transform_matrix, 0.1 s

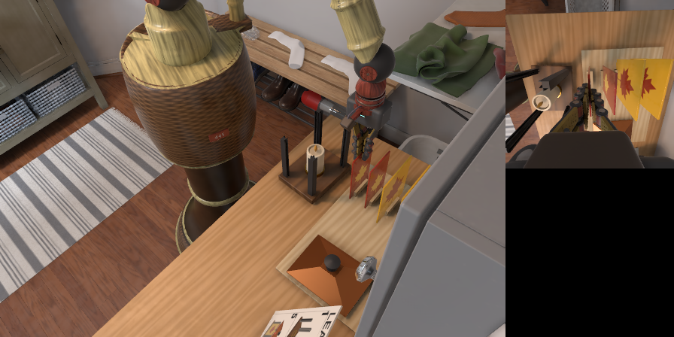R 467 304 164, 4 1 -100, 93 36 4, 3. Camera 973 -172 956, -60 20 -78, 44 89 -10
matrix: -0.356 0.934 0.037 0.467 0.934 0.356 0.015 0.304 0.001 0.040 -0.999 0.164; gripper: 0.003

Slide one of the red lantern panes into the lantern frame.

matrix: -0.356 0.934 0.038 0.467 0.934 0.356 0.016 0.304 0.001 0.041 -0.999 0.181; gripper: 0.000
